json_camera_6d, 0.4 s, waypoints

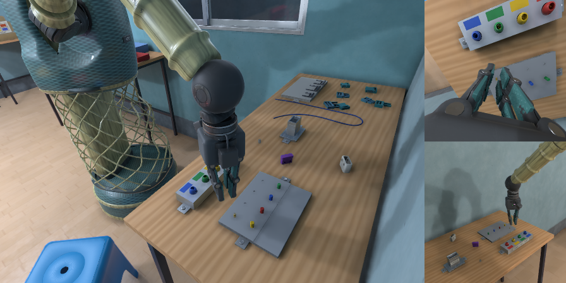R 25 98 522, 7 82 57, 95 -22 21, 15. Camera 465, -7 -82 -57
{"arm": {"position": [0.025, 0.098, 0.522], "rotation": [-0.297, -0.531, 0.793, 0.952, -0.225, 0.206], "gripper": 0.015}}

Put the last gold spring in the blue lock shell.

{"arm": {"position": [0.049, 0.143, 0.503], "rotation": [-0.147, -0.556, 0.818, 0.987, -0.143, 0.080], "gripper": 0.015}}
